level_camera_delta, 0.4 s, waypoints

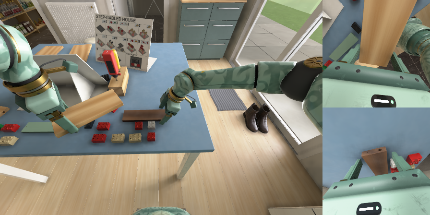R 3 462 347, -42 91 -2, 2 -1 -100, 86. L -280 300 209, 0 100 1, 62 1 -79, 85. Base. Head 0 50. Camera 481, 0 77 64, 100 0 0

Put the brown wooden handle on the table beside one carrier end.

R500500500500500500463 L500500500500500500490 B500500500
